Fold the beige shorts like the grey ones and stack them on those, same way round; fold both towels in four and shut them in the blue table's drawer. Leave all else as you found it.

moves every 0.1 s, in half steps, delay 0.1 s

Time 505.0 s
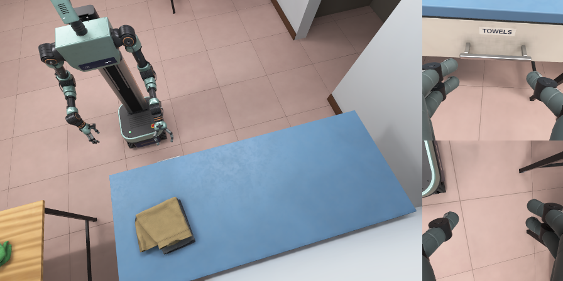C566 R266898438529594483520476405080t500451645i512548647m488548646e223837523 L403874417522557421403500474081t500549645i512452647m488452647e368840540

R498484502 L495474537496500499500
R500482502 L495472537496500499500
R500482502 L497470535496500499500
R500482500 L497470537496500501500
R500482500 L497470535496500501500
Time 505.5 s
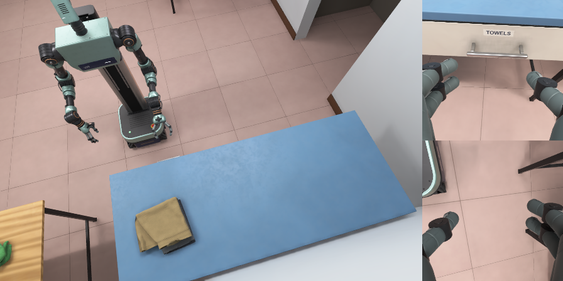C566 R266894438529594482520476405080t500451645i512548647m488548646e222837523 L402867427522554419403500474081t500549645i512452647m488452647e369840551

R500482500 L497470533496500499500
R500482502 L496470531496500499500
R498484502 L496472529496500499500
R498486502 L498478525
R500490500 L499484518
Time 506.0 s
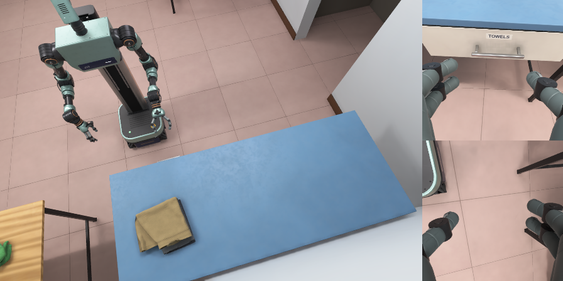C566 R266889438529594482520476405080t500451645i512548647m488548646e220837522 L401860435523551417403500474081t500549645i512452647m488452647e371839562

R500494500 L499488510
hold
hold
R500498502
hold
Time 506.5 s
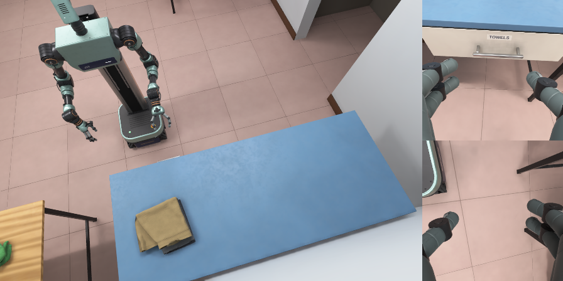C566 R266889438529594483520476405080t500451645i512548647m488548646e220837522 L401858437523551417403500474081t500549645i512452647m488452647e372838563

hold
hold
hold
hold
hold
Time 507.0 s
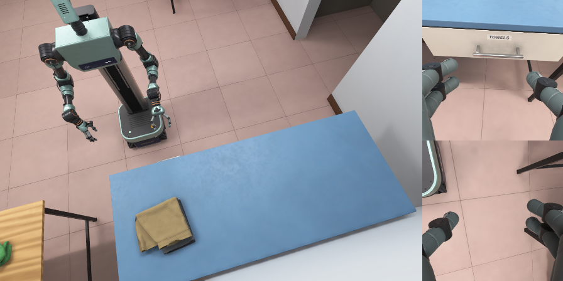C566 R266889438529594483520476405080t500451645i512548647m488548646e220837522 L401858437523551417403500474081t500549645i512452647m488452647e372838563

done
